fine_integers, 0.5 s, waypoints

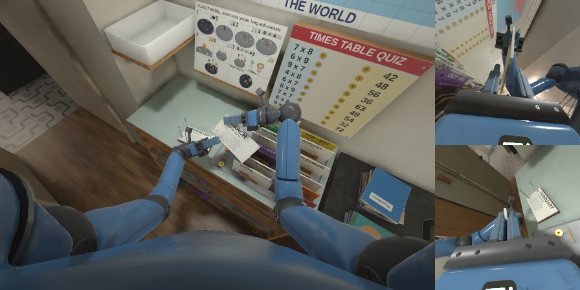R 548 4 277, 12 91 -40, 71 -36 -61, 8. L 503 35 208, 7 -83 56, -70 36 62, 32. Base. Camera 100 6 821, 52 4 -85, 8 -100 0
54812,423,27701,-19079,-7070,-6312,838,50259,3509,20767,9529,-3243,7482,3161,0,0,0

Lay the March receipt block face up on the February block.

54789,918,27562,-19056,-6994,-6344,38,50237,2038,21869,9508,-3258,7489,0,-52,51,0
